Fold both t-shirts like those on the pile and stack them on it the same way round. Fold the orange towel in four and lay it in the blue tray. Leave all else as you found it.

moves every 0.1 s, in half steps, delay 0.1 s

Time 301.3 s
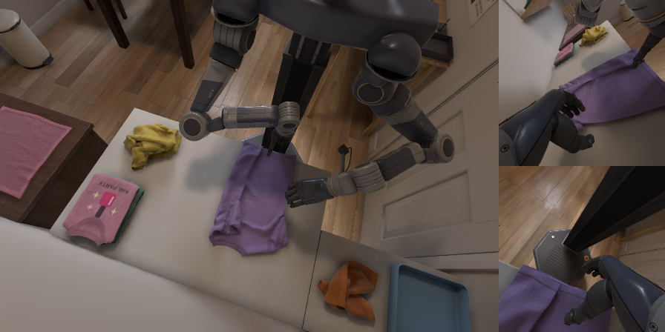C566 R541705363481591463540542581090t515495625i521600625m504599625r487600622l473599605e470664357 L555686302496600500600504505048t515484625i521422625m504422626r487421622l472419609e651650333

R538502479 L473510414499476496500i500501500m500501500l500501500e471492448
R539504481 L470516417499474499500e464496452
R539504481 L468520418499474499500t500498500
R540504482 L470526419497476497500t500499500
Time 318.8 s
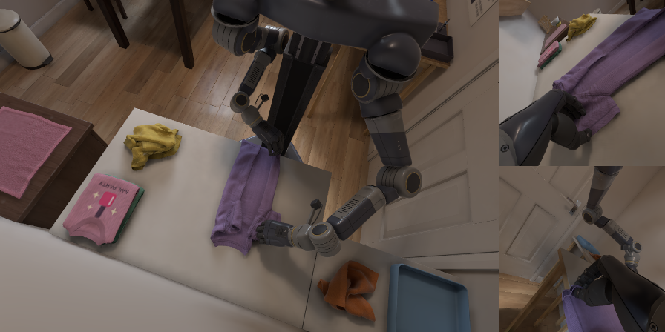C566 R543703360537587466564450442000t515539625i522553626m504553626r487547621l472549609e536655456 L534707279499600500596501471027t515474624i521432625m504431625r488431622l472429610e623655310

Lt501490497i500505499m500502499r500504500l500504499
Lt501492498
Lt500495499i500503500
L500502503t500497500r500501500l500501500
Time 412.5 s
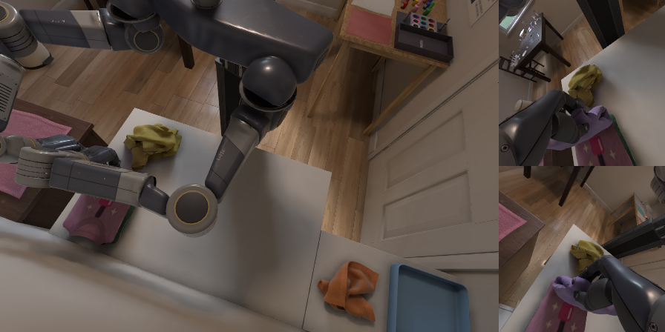C566 R381666319499598481540518590007t515535624i522556626m504558626r487552623l472552609e365604376 L411666311491598484486482403004t516461623i521442625m504442625r487447622l472445610e482615276

R490518460497500503500e516508461 L490518460496500501500
R490522463497500503500 L490520460496500501500
R490522463494500503500 L492524461496500501500
R492526464493500504500 L492528464493500501500
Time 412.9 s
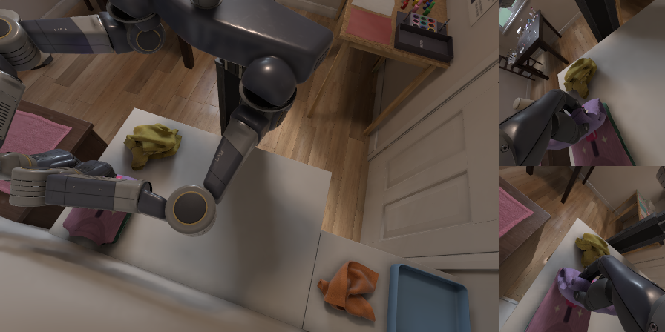C566 R378671310498598479540520590007t515535624i522556626m504558626r487552623l472552609e368607369 L408670301490598481486480403004t516461623i521442625m504442625r487447622l472445610e480617277

R492530467493500504500 L492530467491500502500e493500504
R491532470491500502500 L493532469490500501500e494504505
R493532471490500504500 L493532471489500502500e491506505
R494534473490500507500 L494534473490500504500
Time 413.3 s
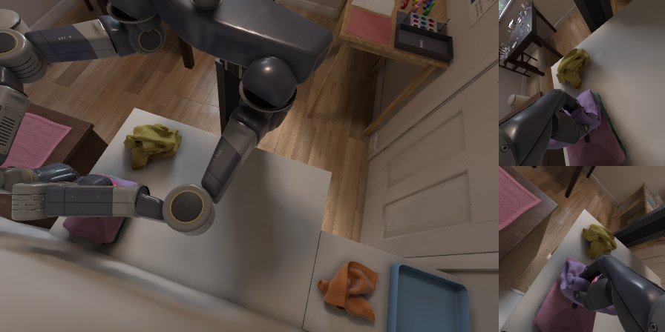C566 R376678302496596473539526588007t515535624i522556626m504558626r487552623l472552609e370611365 L406677294490596475486474404004t516461624i521442625m504442625r487447622l472445610e479618278

R494536473490500507500 L494534473490500504500
R494536473490500504500 L494536473490500501500
R494538476490500504500 L494540476490500501500
R495540480490500504500 L494540478489500502500
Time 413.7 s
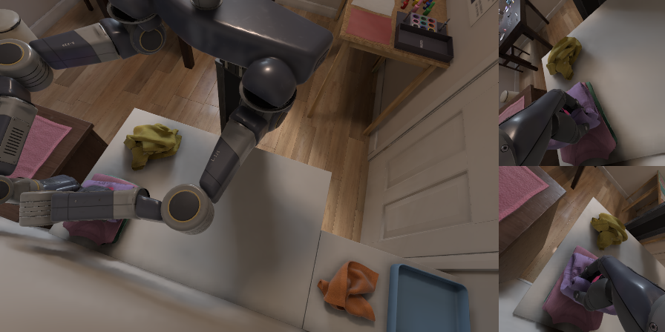C566 R374686296493594466538534586007t515535624i522556626m504558626r487552623l472552609e372616362 L404686287489594468486467407004t516461624i521442625m504442625r487447622l472445610e478621279

R497536481490500504500 L497536481489500502500
R498522489 L499522490
hold
L503500500
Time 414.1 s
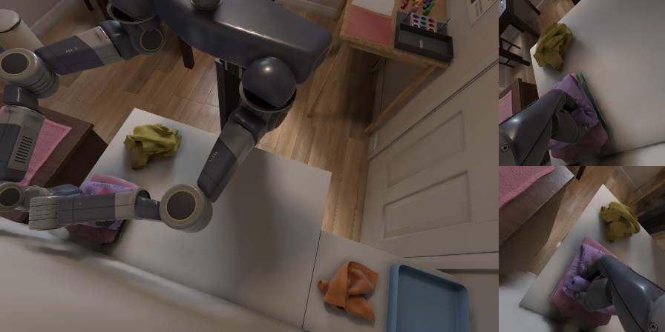C566 R373692292491592462537539584007t515535624i522556626m504558626r487552623l472552609e372619361 L403692284488592462487461409004t515462624i521443625m504442625r487447622l472445610e477623279

hold
hold
R505480512503500500500 L505482509504500499500
R509462522506500497500 L509462519507500499500e504484496
R509456527509500495500 L509454524510500499500e504478496
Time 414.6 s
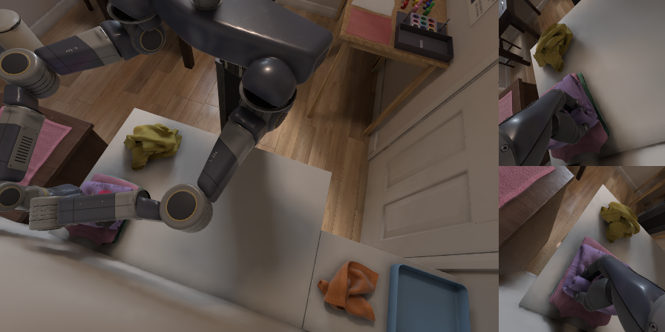C566 R373689294491592463537538585007t515535624i522556626m504558626r487552623l472552609e371617363 L403690285488593464487463408004t515462624i521443625m504442625r487447622l472445610e478622279

R509456527510500496500 L509456527510500499500
R510458529509500498500 L510458529510498499500
R511460530507500496500 L511458527507500499500
R510462532507502496500 L513460529507500499500
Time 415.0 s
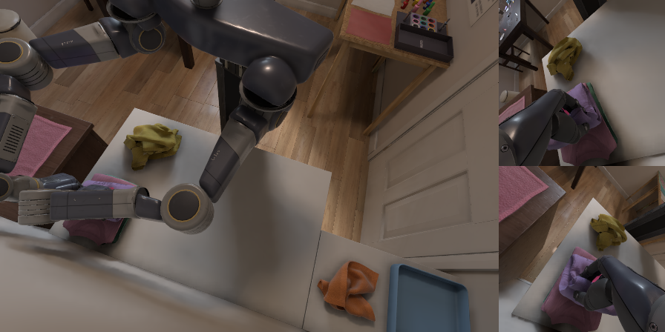C566 R375680300494595469538531587007t515535624i522556626m504558626r488552623l472552609e369613366 L405680291489595471487470406004t515462624i521443625m504442625r487447622l472445610e479618278

R510462534507500496500e492480515 L513462532507500499500
R511462536507500496500e492476518 L511464533507500499500
R511464536507500499500 L513466535507500499500
R512466537507500499500 L513468535507500499500
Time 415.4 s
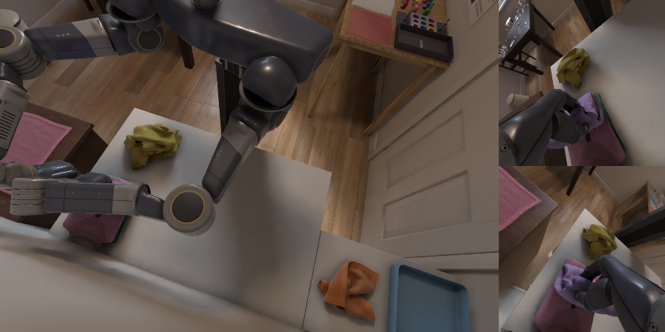C566 R377672307496596474539526588007t515535624i522556626m504558626r488552623l472552609e367608370 L407672298490596476486474404004t515462624i521443625m504442625r487447622l472445610e480616277

R512468537506500497500 L512468537507500499500
R512470540 L514470539e503486497
R514472542503500497500 L514470539503500500500e503484497
R515474543e494492511 L515472540503500500500e501488499
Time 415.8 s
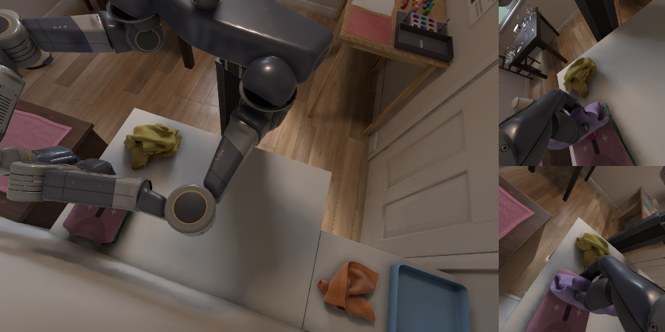C566 R380666316497597477539522589007t515535624i522556626m504558626r488552623l472552609e364604377 L409666306490597479486478403004t515462624i521442625m504442625r487447622l472445610e481613276

R514476542504500499500e493484528 L515474540504498499500i499510497e501492501
R515478543e494474532 L515476540
R514478545e497462532 L515478543503500500500
R515480546501500499500e497470535 L515482546
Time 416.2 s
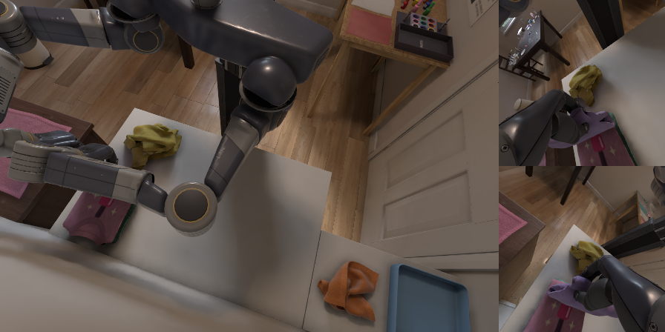C566 R382661325498598479539520590007t515535624i522556626m504558626r487552623l472552609e363599385 L412660315491598481487480403004t515462624i521442626m504442625r487447622l472445610e481611276

R516482547e496482537 L516482545l501501500
R516488547e493502536 L516490545
R515494543 L515500543
R511512533 L511518530
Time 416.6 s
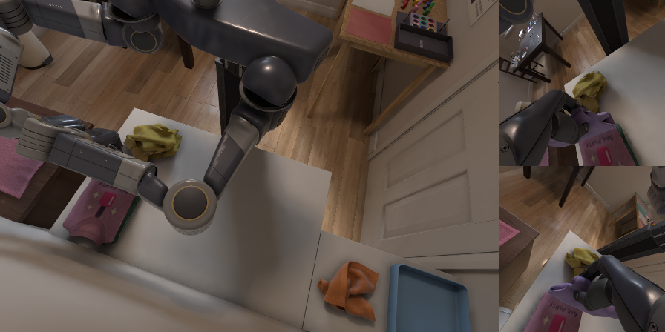C566 R385658335498598479539520590007t515535624i522556626m504558626r487552623l472552609e361597394 L415658325491598482486481403004t515462624i521442626m504442625r487447622l472445610e480610277

R508530520e497506511 L506534513
R502532496501500499500e501504486 L501532489
R494524473504500499500e501512469 L494520467503500500500
R490516460e505514455 L491512454
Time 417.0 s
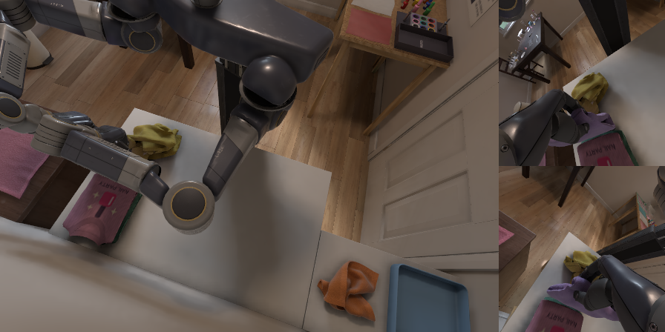C566 R386663337499598480540519590007t515535624i522556626m504558626r488552623l472552609e361599392 L415664326491598482486481403004t515462624i521442626m504442625r487447622l472446610e481614276

R489510456e506512456 L489510453503500500500
R489510456e508512455 L489512456
R488514457e509514454 L491514457
R488516457e510514458 L491518457
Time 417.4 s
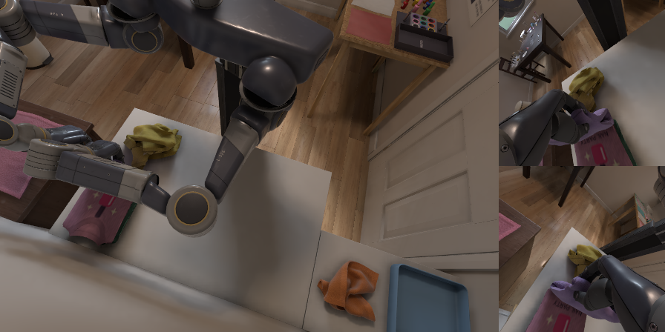C566 R383667327499598481540517590007t515535624i522556626m504558626r488552623l472552609e363601383 L412667316491598484486483402004t515462624i521442626m504442625r487447622l472445610e482616276

R489520458 L489522458497500500500
R490526460499500501500 L492526461
R492528464 L492528464499500501500
R492530467496500501500 L493530466496500501500
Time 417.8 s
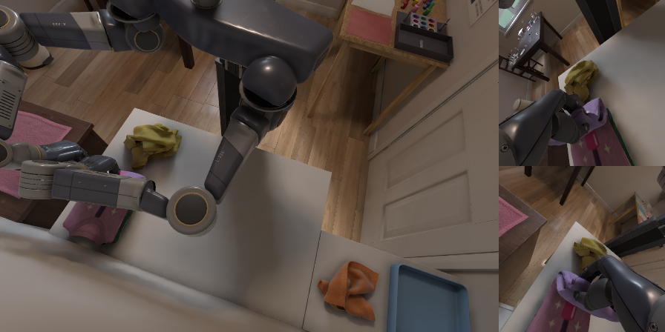C566 R380672318499598481540518590007t515535624i522556626m504558626r488552623l472552609e365606374 L410672307491598483486482403004t515462624i521442626m504442625r487447622l472445610e481619276

R492532467 L493532469e496506504
R493536471496500501500 L493536471496500501500
R493538474494500503500e511516474 L494538473494498503500
R494540476494500503500 L494538476494498503500
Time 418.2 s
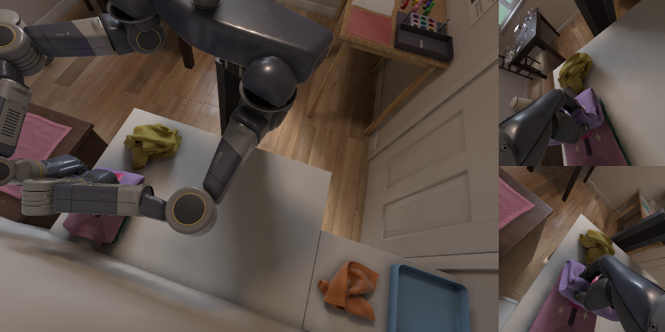C566 R378680311498598478540521589007t515535624i522556626m504558626r487552623l472552609e367610369 L407680299490598480486479403004t515462624i521442626m504442625r487447622l472445610e480621277

R495540477494500503500 L495538477496500501500
R497542479494500503500 L495542480494500500500
R497538481494500503500 L497540481493500501500
R499524490 L499524490
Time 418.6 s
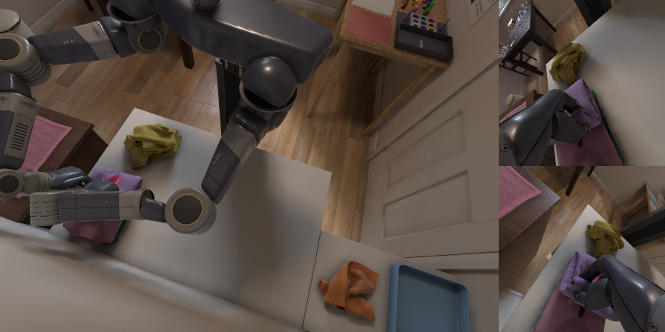C566 R377689305497597474539525589007t515535624i522556626m504558626r487552623l472552609e369615366 L406689294490597476487475404004t515462624i521443626m504442625r487447622l472446610e479625279

hold
R501498501
hold
hold
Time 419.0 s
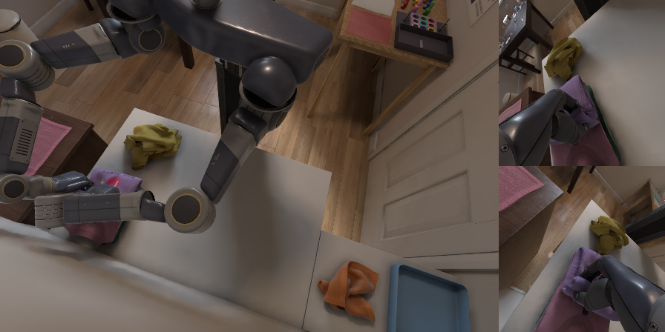C566 R376691304496596473539526588007t515535624i522556626m504558626r487552623l472552609e370616365 L406691293490596475486474404004t515462624i521443626m504442625r487447622l472446610e479625279

hold
L503500500
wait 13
R499496496497504503500t501517494i499490496r500499499l500501500 L502496496496500501500t501486495i500509497l500500499
R496494490493506504500t501510497i499496498m500497499r500503499l500505500 L502494490491500502500t501493498i500504498m500501499r500497500l500496500
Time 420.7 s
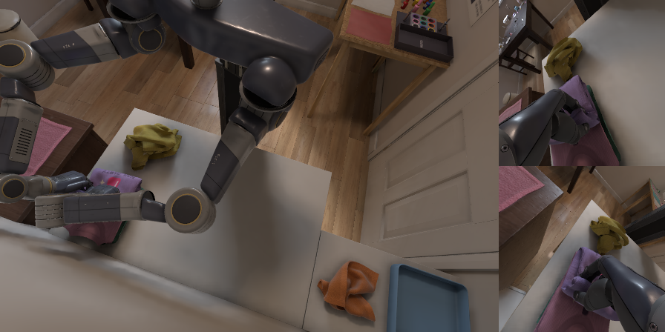C566 R376691304495596473540527588007t515535624i522556626m504558626r487552623l472552609e369616365 L406691293490596474486473405004t515462624i521443626m504442625r487447622l472446610e479625279

R495494488488504505500t500496499i499508499m500506499r500509499l500514500 L502494487489500502500t500507500i500494499m500493500r500489500l500492500
R495496488488502505500t500498500i499505500m500503500l499509500 L501496486489500502500t500505501i500496500m500497501r500492500l499492500e494484500
R496496487487500506500t500490500i500513500m500510499r500515499l501510500 L499496487486500502500t500514500i500488500m501489500r501487499l500491500
R496496484487500506500t500494500i500506500m500505500r500507500 L498496486486500502500t500508500i500494500m500496500r501495500
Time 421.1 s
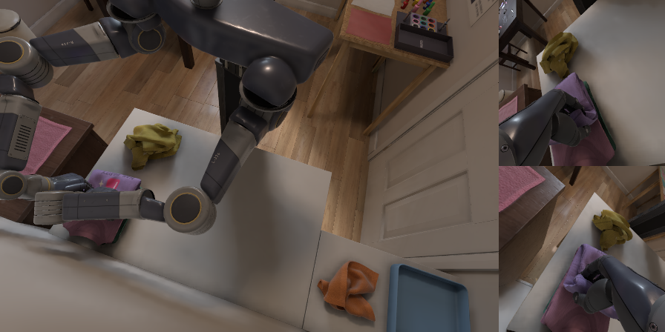C566 R375690300491593465540536584020t515530624i521564626m504565626r487563622l472564609e368615367 L405690289488593466487464408019t515470624i521436625m504436626r487436622l472436610e479622278

R497496481487500506500t500487499i500510500m500512499r500510500l500510500e499492499 L498496483486500502500t500511500i500490500m500490500r500490500l501490500
R495496480487500506500t500493500i500506500r500506500l500509500 L497496481487500504500t500506500m500494500r500494500l501491500
R497498479487500506500t500496500i500504500m500504500 L494498481487500504500i500496500
R497498479488500505500t500501501i501500500m500498501r500501500l500502500 L495500480486500502500t499500500i499500500m501500500r500499500l500498499
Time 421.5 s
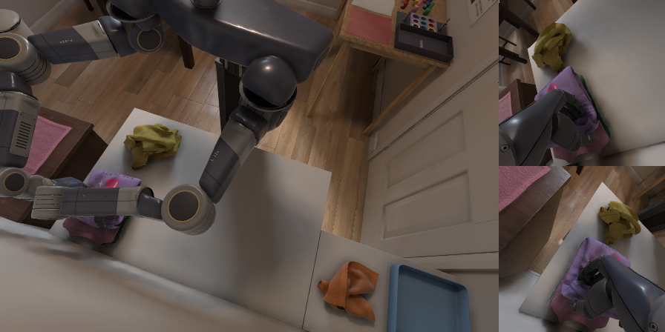C566 R373689295487589456538546580040t515519624i521573625m504575625r487573622l472575610e368614368 L404689285487589456488455412038t515479624i521427625m504427625r488427621l473425610e479620278

R495500480490500504500t500503500i500499500m500501501r500497500l500497500 L497500481487500501500t500499500i500501500m500501500
R495502480491500505500t500508499i500496500m500500499r500496500l500496500 L495500483490500501500i500499500m499500500r500502500l500502500
R498502480491500505500t501513498i499494499m500498499r500496500l500496500 L495500483491500502500t500494500i500502500m500501500r500506500l500505500
R498500480491500505500t501512498i500494499 L496500484491500502500t500499500i499500500m501500500r500502500l500501500
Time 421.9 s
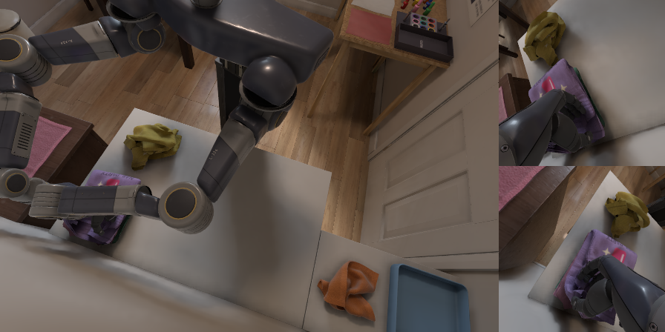C566 R372690290484585450537552577029t515527624i521569625m504574625r487569622l472571610e368614367 L402690280486585449488448416035t515477624i521427625m504427625r488429622l472427609e478619279

R498500489t500495501i500502500m500497501r500502500l500502500 L499500490t500496500i500503500m500502500r500504500l500504500
Rr500503500 L500500497t500502500i500501500m500501500r500498500l500498500
hold
Lr500497500l500497500
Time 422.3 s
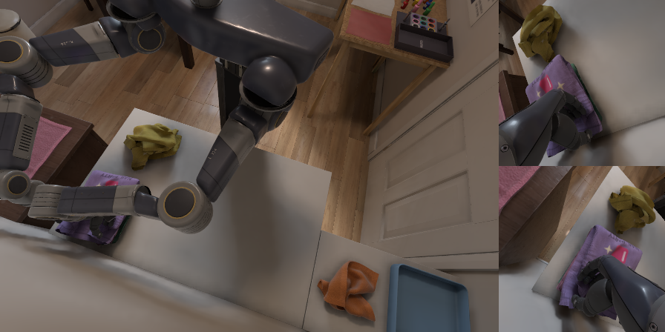C566 R371690289483584448536554576033t515523624i521571625m504571626r487571622l472573610e369615367 L402690279486584447488446417033t515477624i521429625m504429625r488429622l472427609e477619279

hold
hold
R503502500499500501500t500502500m500499500r500497500l500497500 L501502501497500500500t500499500r500504500l500503500
R503506497496500501500t500507499i500498500m500498499r500494500l500494500 L501506501496500501500t500495500i500502500m500501500r500506500l500506500
R500506494496500501500t500503500m500497500r500498500l500498500 L500508494496500501500t500497500m500503500r500502500l500502500
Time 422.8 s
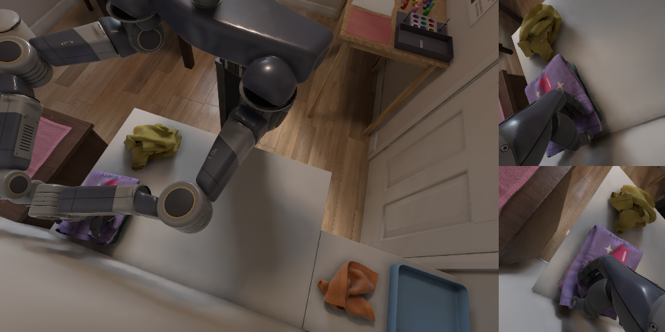C566 R371691288482583447536556575030t515525624i521570625m504570625r487569622l472570610e369615367 L402691279485583446489444418032t515476624i521430625m504429625r488432622l472429609e477619279

R498504489496500501500t500504499m500498500r500497500l500497500 L499506487496500501500t500496500i500502500m500502500r500503500l500503500
R499502484496500504500t500499500i500498500m500498500r500501500l500501500 L498502486496500501500t500499500i500502500m500503500r500499500l500499500
R498502483496500504500t500503500m500499500r500497500l500497500 L496500487496500501500t500496500i500502500m500501500r500504500l500504500
R496502484494500503500t499500500i500498500m500498500r501500500l501500500 L496500487493500501500t500499500i500502500m500502500r500499500l501500500
